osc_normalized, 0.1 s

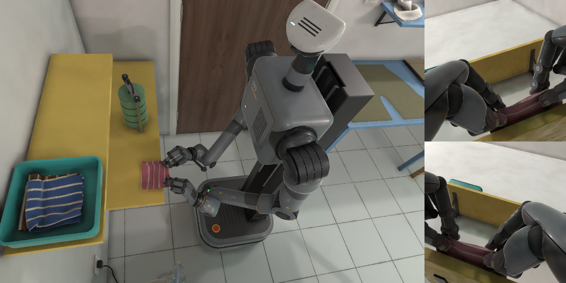R 414 -45 21, 89 46 -6, 6 0 100, 0, tips 17 35 124, 24 52 125, 6 48 125, -14 43 56. L 416 33 20, 90 -44 -7, -7 0 -100, 0, tips 16 -34 124, 24 -50 125, 6 -48 125, -14 -43 57. Base. Camera 456 503 1026, -21 -53 -82, -97 18 14

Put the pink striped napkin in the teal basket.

[0.021, 0.002, 0.033, -0.001, 0.075, 0.001, 1.00, 0.000, 0.000, 0.000, 0.000, 0.000, 0.000, 0.000, 0.000, 0.000, 0.000, 0.000, 0.000, 0.022, 0.000, 0.036, 0.002, 0.077, 0.000, 1.00, 0.000, 0.000, 0.000, 0.000, 0.000, 0.000, 0.000, 0.000, 0.000, 0.000, 0.000, 0.000, 0.000, 0.000, 0.000]
